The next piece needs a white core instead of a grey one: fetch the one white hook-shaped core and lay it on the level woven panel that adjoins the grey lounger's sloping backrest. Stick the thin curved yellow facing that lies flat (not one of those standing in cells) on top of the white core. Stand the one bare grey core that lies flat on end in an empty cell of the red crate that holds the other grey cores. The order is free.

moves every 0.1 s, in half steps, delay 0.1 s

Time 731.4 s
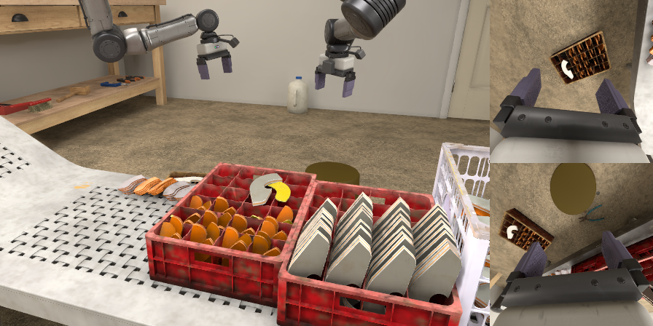C523 R570566557501599512567508426094e568502472 L476559598515599500428511431094e392529577

hold
B500500502
B501500508
B502500516
B504500525
B505500533
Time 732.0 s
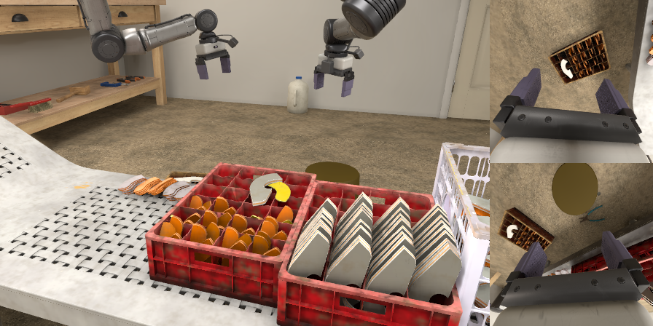C523 R570566560501599512568508428094e569502475 L475559598515599500430511430094e390529576

B506500540
B507499547
B508499554
B509499561
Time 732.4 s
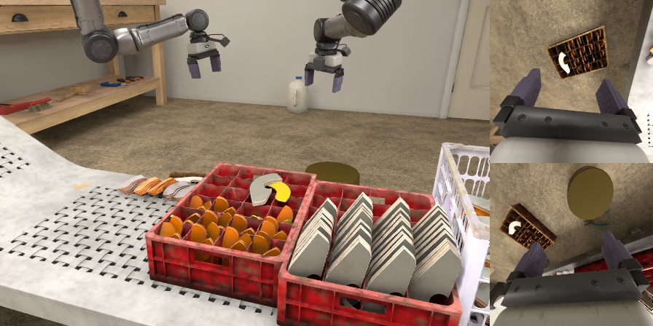C523 R564566576499599512576508436094e573502491 L465559604515599502438511422094e384529572

B510498567
B511497572
B512497576
B513496580
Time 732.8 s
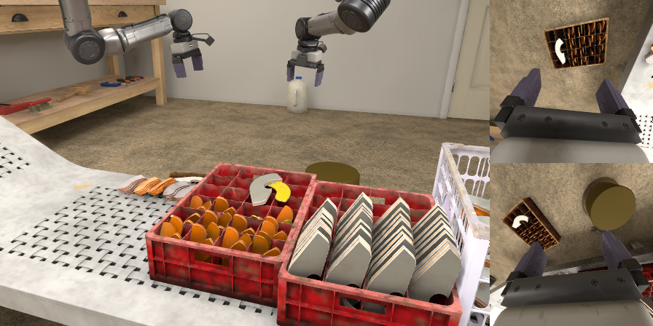C523 R551566602497599512587508451094e576502520 L449559610515599504454511412094e376529564

B513495583
B513494585
B513493586
B513492587
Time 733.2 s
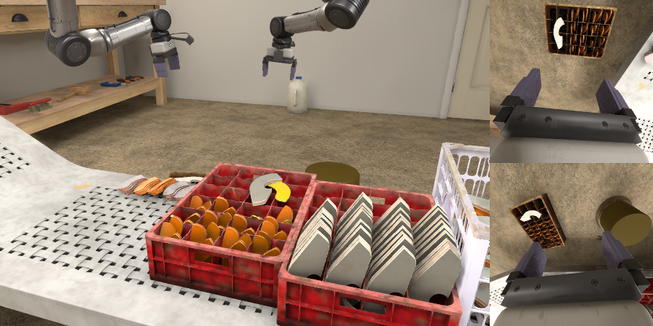C523 R530566630494599511596508473094e573502557 L429559614513599508476511404094e368529551

B512491587
B511490586
B511490584
B510490581
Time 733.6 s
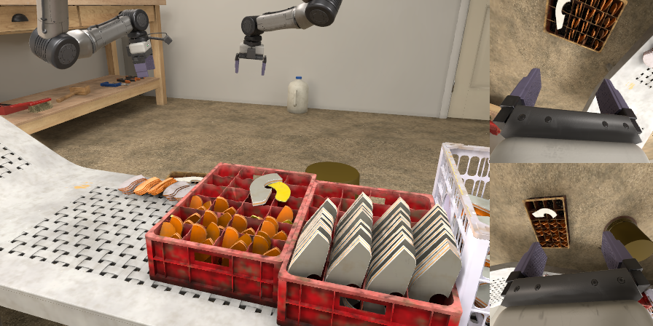C523 R503566654492599509600508498094e563502593 L409559613511599511501511401094e366529537

B508490577
B507491573
B506491569
B505491563
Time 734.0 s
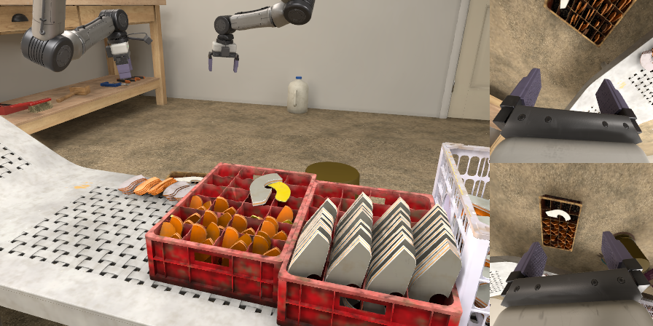C523 R471566669490599506597508523094e543502628 L391559606508599513526511404094e369529520

B504492557
B503493550
B503494544
B502496536
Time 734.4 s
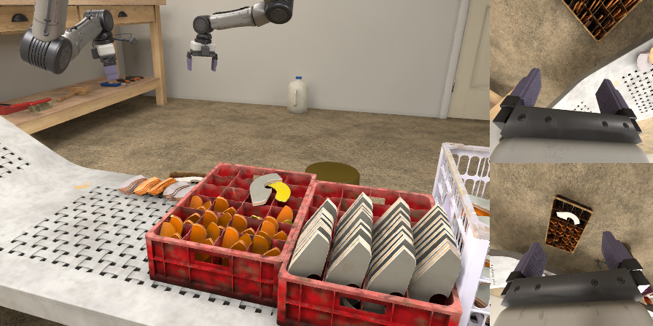C523 R453566674489599505593508537094e532502641 L382559600506599514539511409094e372529513

B501497528
B501497519
B501498511
hold
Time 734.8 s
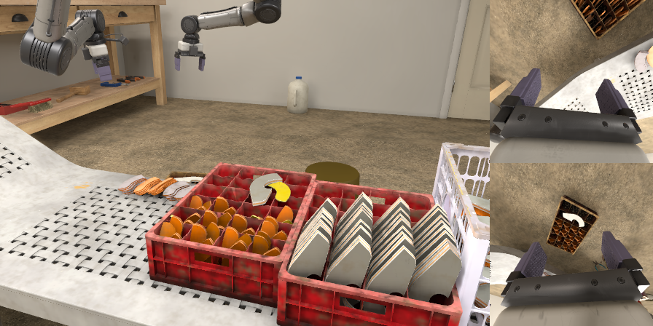C523 R441566675489599504589508544094e523502649 L377559595505599515547511412094e375529508

hold
hold
hold
hold
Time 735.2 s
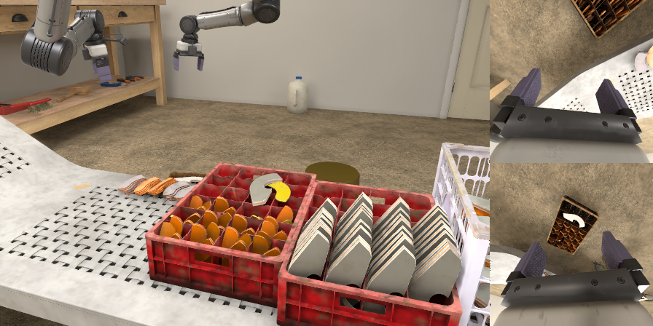C523 R441566675489599504589508545094e522502650 L377559595505599515548511413094e375529508

hold
hold
R500504500
R500510500e500510500 Le499508502
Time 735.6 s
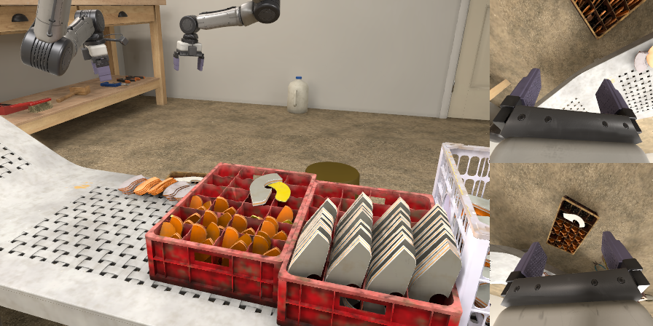C523 R441566675489599504589508545094e522502650 L377559595505599515548511413094e375529508

R500514500e500516500 L500498500e497514503
R500518500e502522501 Le496520505
R500522500e502524501 Le495522506
R500530500e500528500 Le495526506
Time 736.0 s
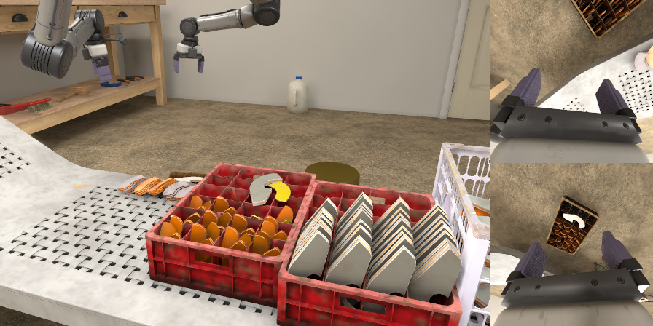C523 R441569675489599504589508545094e522506650 L377559595505599515548511413094e374533508

R500534500e500532500 Le494528508
R500536500e500536500 Le493532510
R500538500e500540500 Le492536512
R500540500e500542500 Le492538514
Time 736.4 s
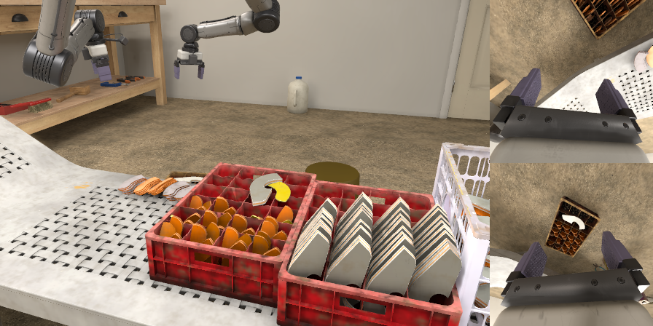C523 R441576675489599504589508545094e522512650 L377559595504599515548511413094e373537510

R500544500e500544500 Le492538514
R500546500e500544500 Le493538516
R500546500e500544500 Le492536518
R500544500e500544500 Le492536518
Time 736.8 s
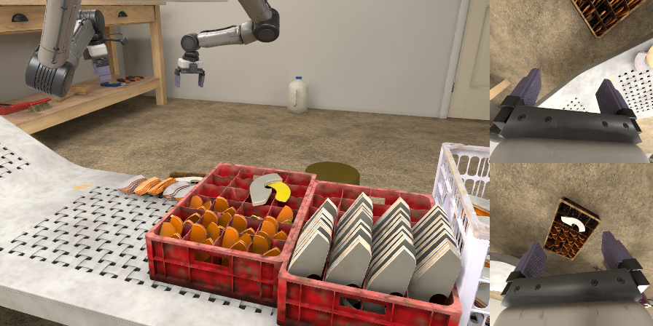C523 R441585675489599504589508545094e522521650 L377559595504599515548511413094e372545513

R500544500e500544500 Le494536519
R500544500e500544500 Le481530518
R500542500e500542500 Le460518515
R498538499e500540500 Le449510512
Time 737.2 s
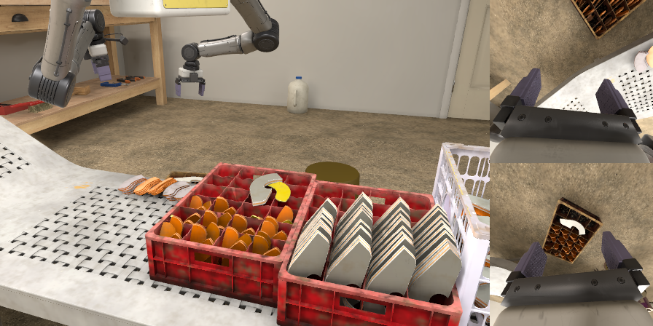C523 R441594675489599504589508545094e522530650 L377559595505599515548511413094e369552516

R498534499e502538501 Le450508513
R500532500e502534501 Le459506512
R502528501e500528500 Le467504509
R502524501e500522500 L502502501e475502506
